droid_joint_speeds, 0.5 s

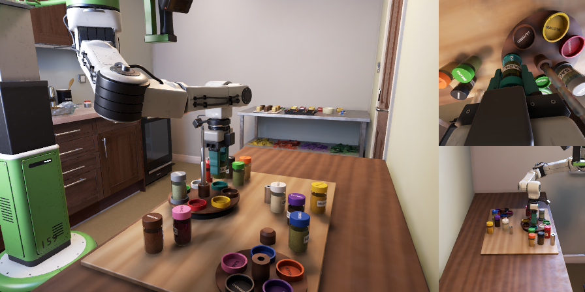R joints 45 73 -100 117 -110 89 -101, 670 100 104, 0 0 -100, -10 -100 0, 41. Torso joints 482. Base. Camera 1016 -684 386, -39 89 -24, 92 40 -1

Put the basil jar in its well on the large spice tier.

[0.01, -0.02, -0.04, -0.02, -0.03, -0.03, -0.01, 0.67, 0.000, 0.000, 0.000, 0.000]
